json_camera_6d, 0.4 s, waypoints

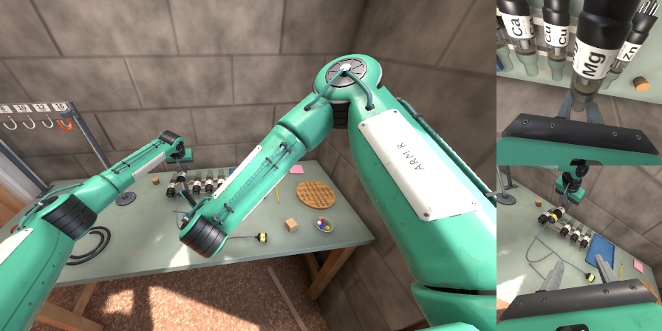R -124 111 542, -18 -10 98, 69 -72 5, 62. L -313 3 851, -7 46 89, -99 9 -13, 25. Camera 621, 0 -79 -61
{"right": {"position": [-0.124, 0.111, 0.542], "rotation": [-0.701, -0.686, -0.197, 0.691, -0.721, 0.054], "gripper": 0.062}, "left": {"position": [-0.313, 0.003, 0.851], "rotation": [0.137, 0.885, -0.445, -0.988, 0.090, -0.126], "gripper": 0.025}}

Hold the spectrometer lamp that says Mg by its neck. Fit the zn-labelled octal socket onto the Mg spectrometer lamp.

{"right": {"position": [-0.123, 0.111, 0.541], "rotation": [-0.701, -0.685, -0.196, 0.690, -0.722, 0.053], "gripper": 0.062}, "left": {"position": [-0.318, 0.038, 0.894], "rotation": [0.110, 0.887, -0.448, -0.992, 0.068, -0.111], "gripper": 0.000}}
